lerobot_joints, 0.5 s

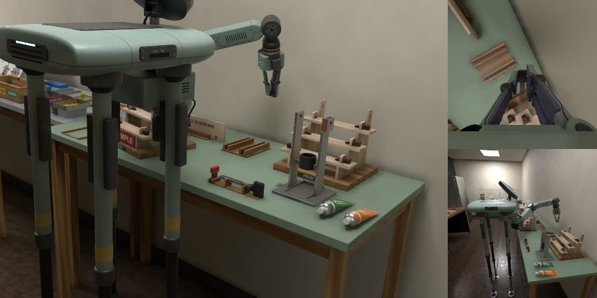R joints -49 116 68 96 76 102 -115, 735 -32 237, 26 8 -96, 86 -48 19, 15. Torso joints 617. Base. Camera -846 -1045 594, 75 58 -31, 62 -78 6
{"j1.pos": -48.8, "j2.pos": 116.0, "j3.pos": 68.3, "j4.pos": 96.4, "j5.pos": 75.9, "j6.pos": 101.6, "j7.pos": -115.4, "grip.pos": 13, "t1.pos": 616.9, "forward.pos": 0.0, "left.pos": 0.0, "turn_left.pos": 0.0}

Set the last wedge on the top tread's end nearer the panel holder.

{"j1.pos": -29.7, "j2.pos": 119.8, "j3.pos": 78.6, "j4.pos": 84.5, "j5.pos": 70.3, "j6.pos": 106.8, "j7.pos": -139.1, "grip.pos": 0, "t1.pos": 617.5, "forward.pos": 0.0, "left.pos": 0.1, "turn_left.pos": 0.0}
